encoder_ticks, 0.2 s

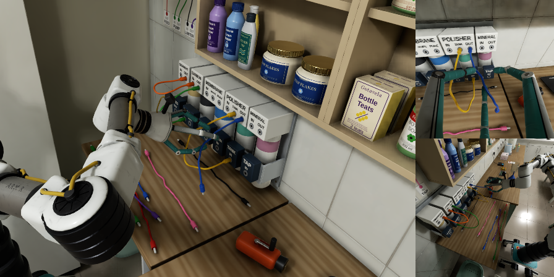R joints 133 66 -108 133 -131 76 21, 613 -262 268, 90 -13 -41, -33 -82 -47, 50, tips 0 -31 199, 27 16 200, -27 16 199. Torso joints 288. Base. Camera 126 -899 780, 51 67 -54, 82 -57 8
3565,2802,819,3560,553,2910,2285,50,0,-31,199,27,16,200,-27,16,199,288,0,0,2048

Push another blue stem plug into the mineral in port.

3590,2822,833,3534,684,2910,2210,50,0,-32,199,27,15,199,-27,16,199,288,0,0,2048
